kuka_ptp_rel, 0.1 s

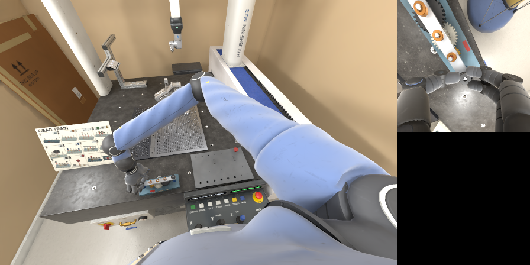R joints 81 -1 -111 102 -71 -14 50, 524 202 65, 0 1 -100, -79 61 1, 12, tips 0 -19 158, 15 13 158, -15 19 159. Torso joints 922. Base. Camera 133 -25 873, 63 -19 -75, -28 -96 0

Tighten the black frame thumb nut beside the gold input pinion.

PTP_REL {A1 0.68, A2 -0.44, A3 -0.73, A4 -0.07, A5 0.68, A6 0.69, A7 1.84}
GRIP(0.0)
